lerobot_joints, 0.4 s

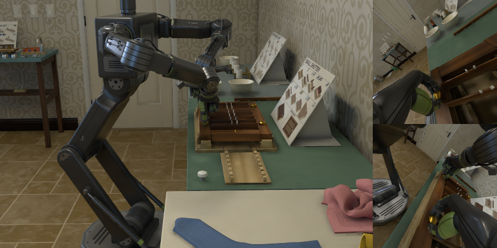R joints 88 55 -111 108 -60 48 112, 377 -157 68, -1 2 -100, -21 98 2, 17, tips 15 30 124, 23 62 125, 6 62 125, -10 42 56, -22 42 51. L joints 89 11 -112 107 102 -102 -149, 310 89 68, -1 1 -100, 42 -91 -1, 16, tips 15 -31 124, 24 -63 125, 6 -62 125, -10 -43 56, -22 -42 51. Torso joints 434. Base. Camera 766 -1799 588, -26 92 -30, 96 27 -2
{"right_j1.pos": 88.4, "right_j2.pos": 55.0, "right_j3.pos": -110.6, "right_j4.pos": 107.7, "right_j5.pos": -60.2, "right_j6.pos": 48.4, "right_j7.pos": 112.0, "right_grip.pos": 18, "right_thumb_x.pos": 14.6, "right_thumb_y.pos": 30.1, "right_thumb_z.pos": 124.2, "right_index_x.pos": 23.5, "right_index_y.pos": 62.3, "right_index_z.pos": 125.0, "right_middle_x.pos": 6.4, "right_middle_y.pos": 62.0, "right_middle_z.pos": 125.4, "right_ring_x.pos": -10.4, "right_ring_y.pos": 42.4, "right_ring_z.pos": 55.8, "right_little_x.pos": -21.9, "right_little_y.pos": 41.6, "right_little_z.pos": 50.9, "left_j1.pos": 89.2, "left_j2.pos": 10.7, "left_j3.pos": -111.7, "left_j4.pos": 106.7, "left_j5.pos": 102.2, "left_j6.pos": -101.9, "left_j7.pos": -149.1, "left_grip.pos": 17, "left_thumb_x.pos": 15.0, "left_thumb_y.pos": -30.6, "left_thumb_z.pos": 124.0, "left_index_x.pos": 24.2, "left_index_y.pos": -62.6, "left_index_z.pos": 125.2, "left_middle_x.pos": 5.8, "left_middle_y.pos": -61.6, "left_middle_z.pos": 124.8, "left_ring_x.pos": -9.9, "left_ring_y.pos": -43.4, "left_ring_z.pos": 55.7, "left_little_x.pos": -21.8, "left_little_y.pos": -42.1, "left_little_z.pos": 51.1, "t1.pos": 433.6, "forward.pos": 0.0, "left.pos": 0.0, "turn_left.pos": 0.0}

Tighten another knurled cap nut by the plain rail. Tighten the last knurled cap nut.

{"right_j1.pos": 88.0, "right_j2.pos": 54.4, "right_j3.pos": -110.1, "right_j4.pos": 106.9, "right_j5.pos": -59.5, "right_j6.pos": 49.8, "right_j7.pos": 109.7, "right_grip.pos": 2, "right_thumb_x.pos": 15.6, "right_thumb_y.pos": 39.1, "right_thumb_z.pos": 122.1, "right_index_x.pos": 22.5, "right_index_y.pos": 59.3, "right_index_z.pos": 124.0, "right_middle_x.pos": 6.4, "right_middle_y.pos": 58.0, "right_middle_z.pos": 123.4, "right_ring_x.pos": -10.7, "right_ring_y.pos": 42.7, "right_ring_z.pos": 55.5, "right_little_x.pos": -21.5, "right_little_y.pos": 41.5, "right_little_z.pos": 51.1, "left_j1.pos": 89.0, "left_j2.pos": 11.0, "left_j3.pos": -111.4, "left_j4.pos": 106.1, "left_j5.pos": 102.7, "left_j6.pos": -101.9, "left_j7.pos": -148.5, "left_grip.pos": 2, "left_thumb_x.pos": 15.0, "left_thumb_y.pos": -38.6, "left_thumb_z.pos": 122.0, "left_index_x.pos": 23.2, "left_index_y.pos": -58.6, "left_index_z.pos": 124.2, "left_middle_x.pos": 5.8, "left_middle_y.pos": -57.6, "left_middle_z.pos": 123.8, "left_ring_x.pos": -10.1, "left_ring_y.pos": -43.7, "left_ring_z.pos": 55.4, "left_little_x.pos": -21.2, "left_little_y.pos": -41.2, "left_little_z.pos": 51.8, "t1.pos": 433.6, "forward.pos": 0.1, "left.pos": -0.2, "turn_left.pos": 0.0}
